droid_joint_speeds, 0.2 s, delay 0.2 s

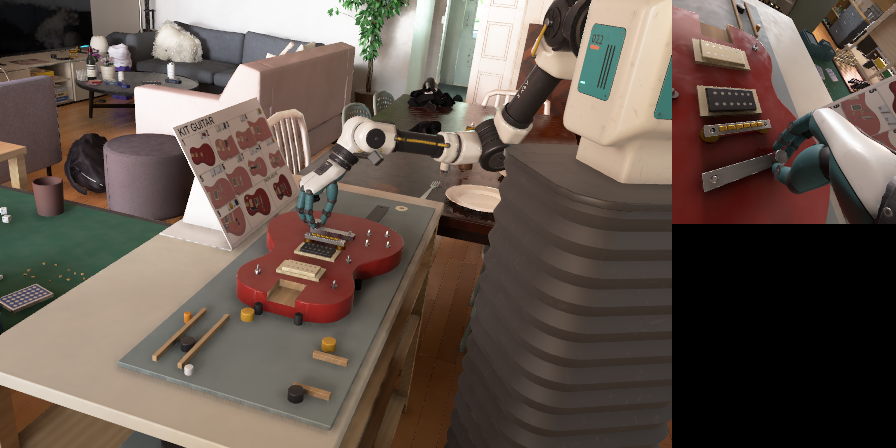R joints -1 32 100 41 -61 -15, 438 -360 79, -1 0 -100, 95 31 -1, 12, tips 14 33 124, 25 60 126, 6 60 125, -10 42 56, -22 41 52. Torso joints 444. Base. Camera 666 843 604, -20 -90 -40, -98 18 9

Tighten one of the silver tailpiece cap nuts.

[0.20, -0.71, -0.20, -1.74, -0.50, 1.79, 1.00, 0.000, 0.000, 0.000, 0.000, 0.000, 0.000, 0.000, 0.000, 0.000, 0.000, 0.000, 0.000, -0.004, 0.009, -0.009, 0.000, 0.000, 0.000, 0.00]
